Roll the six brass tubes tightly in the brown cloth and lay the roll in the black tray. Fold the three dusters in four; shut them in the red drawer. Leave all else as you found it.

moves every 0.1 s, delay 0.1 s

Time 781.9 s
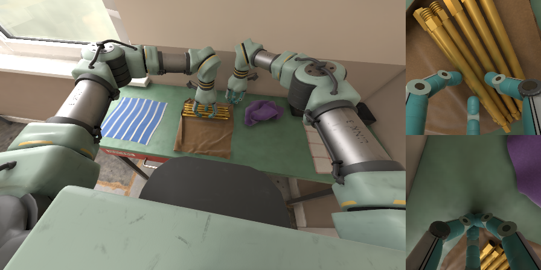C557 R537622385499600503485503401000t500495648i505504647m491504648e563551318 L501619361500600500514500599037t500526646i523487646m477487647e436549336 E510556

L500494501t500499500i499500500
L499489503
L499484506499500500500
L499483508497500500500m500501500
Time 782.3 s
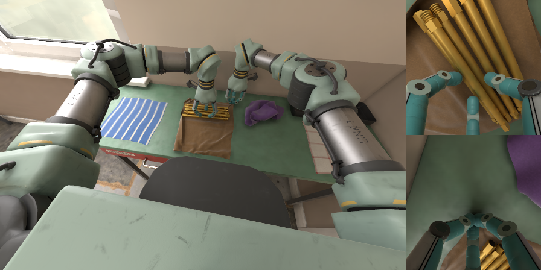C557 R537622385499600503485503401000t500495648i505504647m491504648e563551318 L501618362500600500514500599036t500526646i522487647m478486647e436548336 E510556

L500486511495499501500
L501490513493500501500
L501494515492500502500
L501495514492500501500
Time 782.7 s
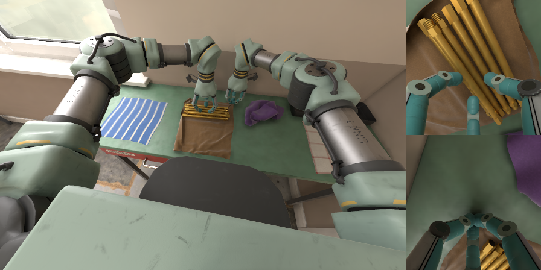C557 R537622385500600503485503401000t500495648i505504647m491504648e563551318 L501614365499600496513504599035t500525646i522487646m478487647e438545336 E510556

L501496511493500501500
L500496507495500500500
L500498503497500500500
hold
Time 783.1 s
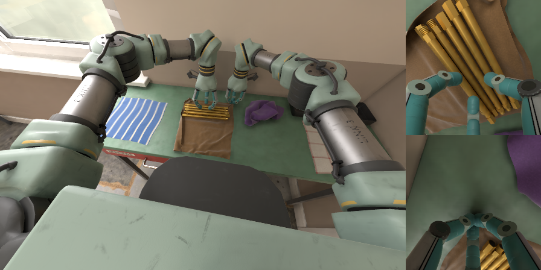C556 R536621383499600503485503401000t500495648i505504647m491504648e562550315 L501612367498599487514513598035t500525646i522487646m478487647e444544334 E510556

L500499499
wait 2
L500500499
L500502499
L500506499
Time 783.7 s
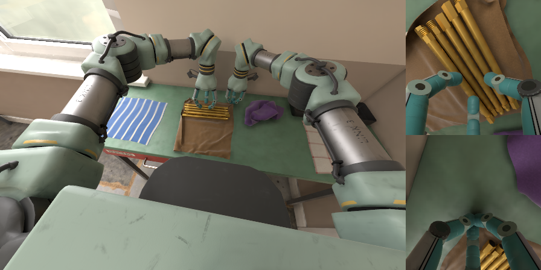C556 R537621383499600503485503401000t500495648i505504647m491504648e563550315 L501612367499599486514514598035t500525646i522487646m478487647e444544335 E510556

L500508498
L500510498
L500510498
L500509500
